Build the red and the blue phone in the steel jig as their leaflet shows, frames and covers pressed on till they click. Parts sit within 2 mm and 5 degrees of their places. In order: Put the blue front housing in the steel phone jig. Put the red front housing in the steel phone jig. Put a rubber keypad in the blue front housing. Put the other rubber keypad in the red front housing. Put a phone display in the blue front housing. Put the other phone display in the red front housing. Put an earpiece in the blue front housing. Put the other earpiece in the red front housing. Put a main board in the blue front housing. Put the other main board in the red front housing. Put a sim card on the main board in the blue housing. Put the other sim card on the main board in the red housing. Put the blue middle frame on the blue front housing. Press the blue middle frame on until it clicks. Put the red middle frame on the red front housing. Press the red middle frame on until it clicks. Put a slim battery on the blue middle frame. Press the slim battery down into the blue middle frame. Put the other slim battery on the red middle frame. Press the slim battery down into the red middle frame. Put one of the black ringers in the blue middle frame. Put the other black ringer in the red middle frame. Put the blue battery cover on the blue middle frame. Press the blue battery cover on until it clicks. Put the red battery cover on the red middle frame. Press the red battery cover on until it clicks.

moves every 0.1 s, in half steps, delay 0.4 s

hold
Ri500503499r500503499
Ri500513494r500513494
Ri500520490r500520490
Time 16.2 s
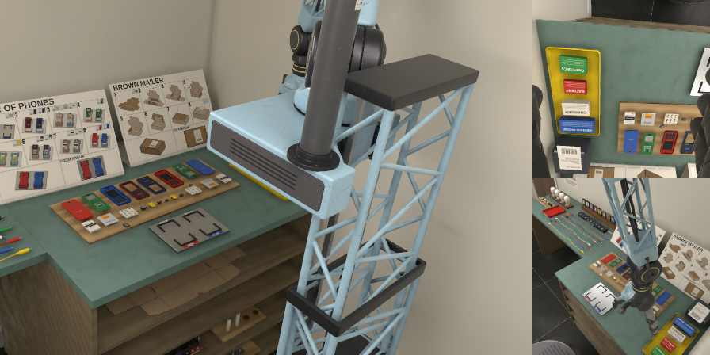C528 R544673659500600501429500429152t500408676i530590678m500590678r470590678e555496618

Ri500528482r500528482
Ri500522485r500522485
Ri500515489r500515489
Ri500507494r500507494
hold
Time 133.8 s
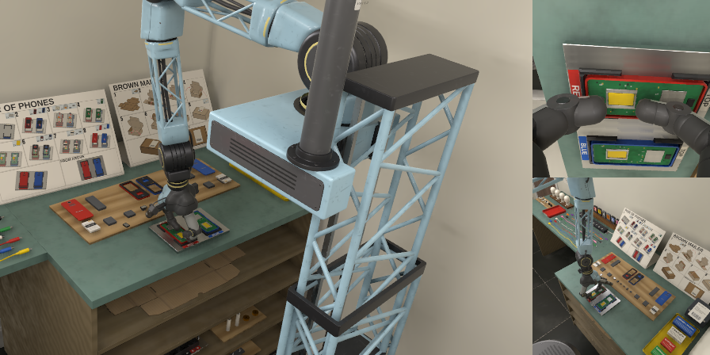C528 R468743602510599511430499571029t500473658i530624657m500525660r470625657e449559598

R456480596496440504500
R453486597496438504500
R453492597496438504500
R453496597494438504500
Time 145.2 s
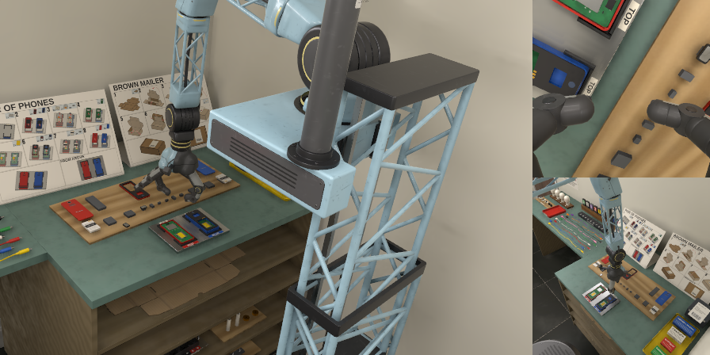C528 R456735639500600500414500551048t500463658i530624658m500534660r470625656e470552617

R437506540502594501500
R439506536503588499500
R443510536503582499500
R447514534503578499500e453566442
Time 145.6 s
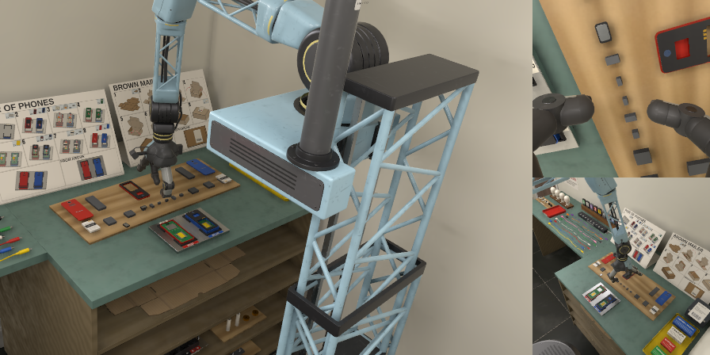C528 R441735648500600501471499596048t500463658i530624658m500534660r470625656e456559605

R452516534504576500500
R454516528504570500500
R464520522503560499500
R477518515502540501500
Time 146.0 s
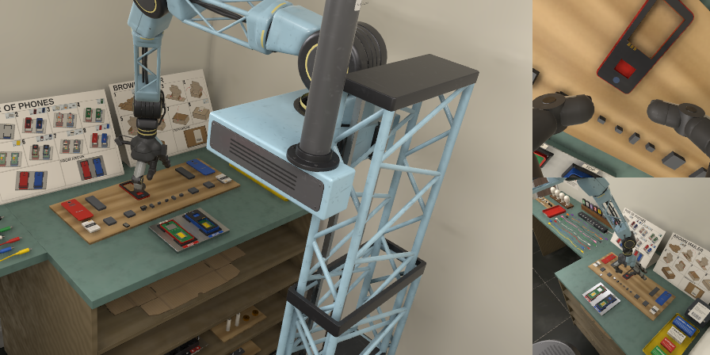C528 R429737655501600501532499595048t500463658i530624658m500534660r470625656e445571593

R492510507502518501500
hold
hold
R500502500
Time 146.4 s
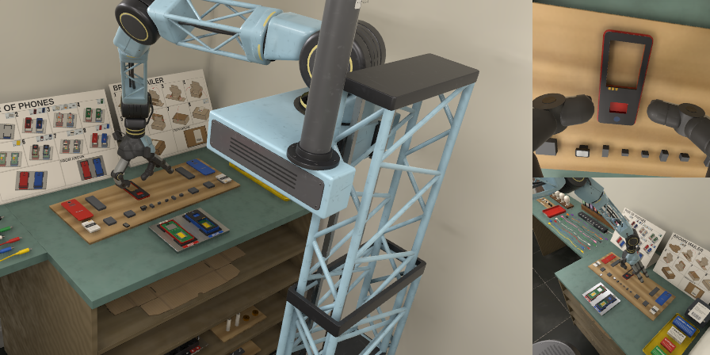C528 R421740660502600501568498573048t500463658i530624658m500534660r470625656e441583587

R499516502
R500530500
R502530501
R502522501
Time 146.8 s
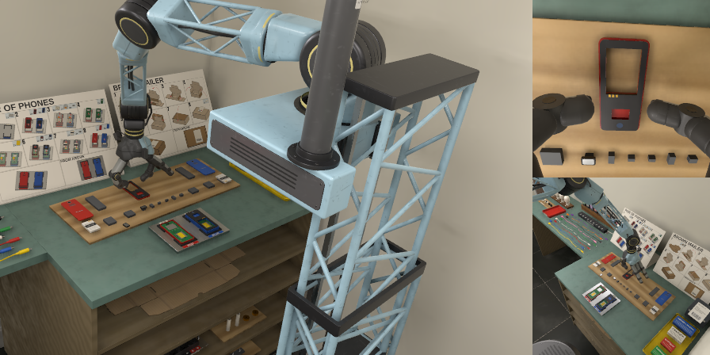C528 R421741660502600502570497572048t500463658i530624658m500534660r470625656e441583587

R500510500
R501508498
hold
hold
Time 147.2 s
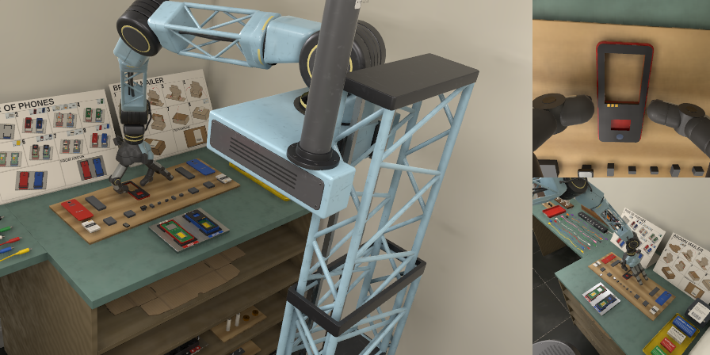C528 R421746660502600502569497572048t500463658i530624658m500534660r470625656e442588588

hold
Rt500501500m500498500
Rt500505500m500495500
hold
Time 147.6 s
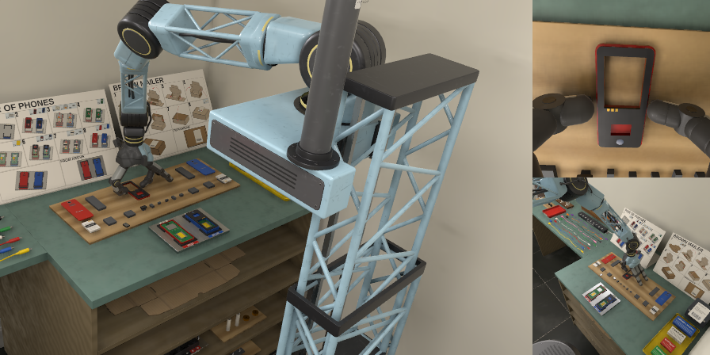C528 R421747660502600502569497572048t500463658i530624658m500534660r470625656e442589588

Rm500495500
Rt500501500i500501499m500499500
Rt500502499i500499500r500497502
Ri500499501r500495504
Ri500499501m500498499r500495504
Rr500497503
hold
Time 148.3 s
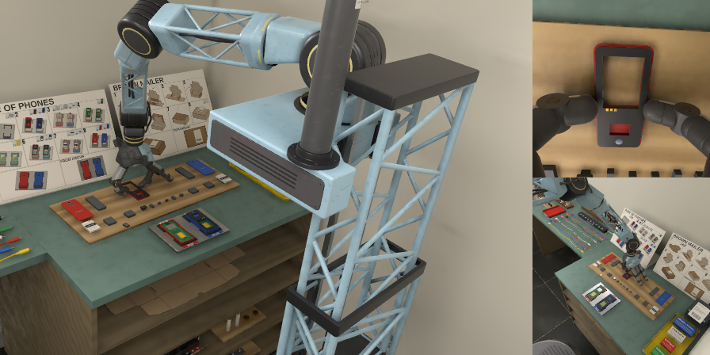C528 R421747660502600502569497572041t500466658i530623658m500531660r470625657e442589588

Rr500498502
R502498501
R502486501
R503474499500496500500
